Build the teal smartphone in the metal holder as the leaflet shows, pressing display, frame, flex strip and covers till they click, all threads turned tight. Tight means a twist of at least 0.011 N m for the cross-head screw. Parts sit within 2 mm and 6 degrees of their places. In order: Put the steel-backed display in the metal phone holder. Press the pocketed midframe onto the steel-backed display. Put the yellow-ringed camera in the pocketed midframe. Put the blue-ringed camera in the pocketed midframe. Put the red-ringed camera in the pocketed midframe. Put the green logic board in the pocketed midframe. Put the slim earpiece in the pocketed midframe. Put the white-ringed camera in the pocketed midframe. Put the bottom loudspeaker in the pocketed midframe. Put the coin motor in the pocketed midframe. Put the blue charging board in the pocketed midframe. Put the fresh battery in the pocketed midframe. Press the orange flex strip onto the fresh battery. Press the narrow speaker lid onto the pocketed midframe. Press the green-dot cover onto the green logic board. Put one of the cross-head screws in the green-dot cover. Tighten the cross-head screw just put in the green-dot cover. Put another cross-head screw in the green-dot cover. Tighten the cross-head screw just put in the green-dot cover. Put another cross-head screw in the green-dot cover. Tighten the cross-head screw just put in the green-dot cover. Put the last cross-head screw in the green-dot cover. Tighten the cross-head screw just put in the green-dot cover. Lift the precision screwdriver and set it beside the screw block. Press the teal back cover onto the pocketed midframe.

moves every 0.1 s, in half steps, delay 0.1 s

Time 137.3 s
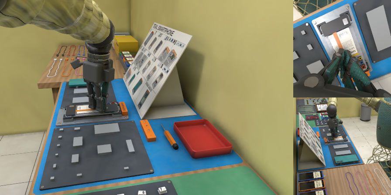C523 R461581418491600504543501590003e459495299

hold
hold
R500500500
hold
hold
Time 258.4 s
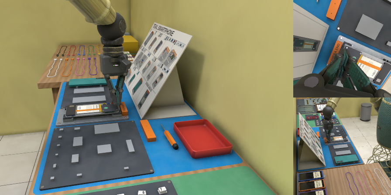C523 R475579426504600491411499454000e420453348

R513502512500382500500e562536437
R506500516500382500500e559542441
R504500517500382500500e558546443
R502502517502384501500e557550447
R498502516499386502500e554552450
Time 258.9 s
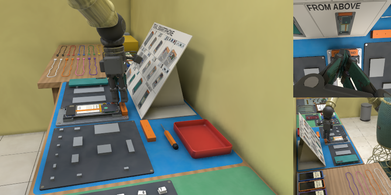C523 R478579429509600499502499400000e437464331

R492502514500390500500e551554455
R490500514502392501500e546554458
R489500510502392501500e543556463
R488502507500392500500e540558467
R486502507500392500500e538558473
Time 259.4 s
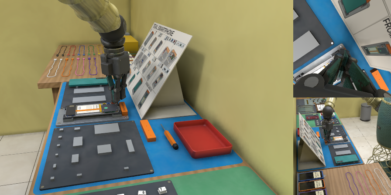C523 R476579433504600507587500451000e450478319

R484502504500392500500e535556476
R484500500500392500500e530554479
R483502495499394502500e527554482
R485500494501394502500e524550486
R487500493502394501500e521544489
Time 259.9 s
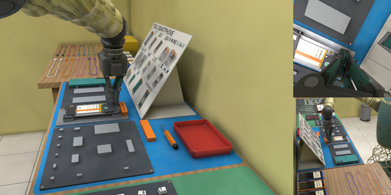C523 R471580433495600507588501548000e459493313

R488500489500396500500e519542490
R491502487500396500500e518542494
R495502486500396500500e516538496
R498500485500398500500e513534497
R500500485500398500500e511530499
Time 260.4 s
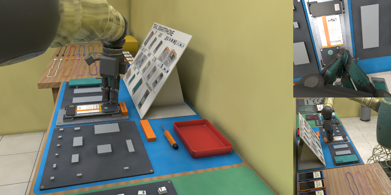C523 R469580430491600500508501600000e464505311

R501502488500410500500e508524500
R500510494500448500500
R498512499499496502500
R498510508500550500500
R496508514500588500500e493480502
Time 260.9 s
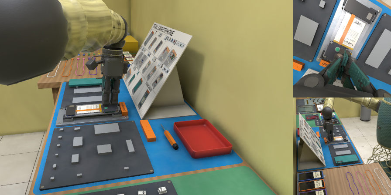C523 R469580428491600497465500594000e466510311

R500508515499602502500e491478502
R502508515499606502500e490474506
R504508516498606501500e488468507
R507508514498606501500e485464509
R509508513500606500500e483462508
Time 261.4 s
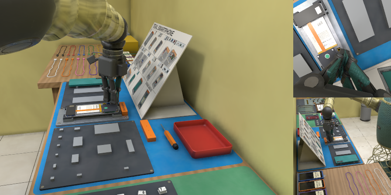C523 R470581432492600504555501583000e463502312

R510508509500606500500e482460508
R513508507500606500500e479456511
R514508504500608500500e475452516
R514508502500610500500e472450520
R513508499500610500500e469448523
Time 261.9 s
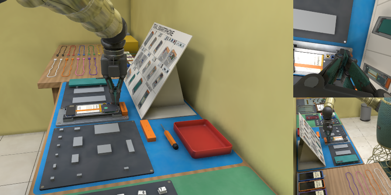C523 R474581433500600508600500500000e457490315

R511508497500610500500e466446528
R510506492500610500500e462444534
R509506490500612500500e459444537
R507506489500612500500e454444542
R504506486500614500500e451446547
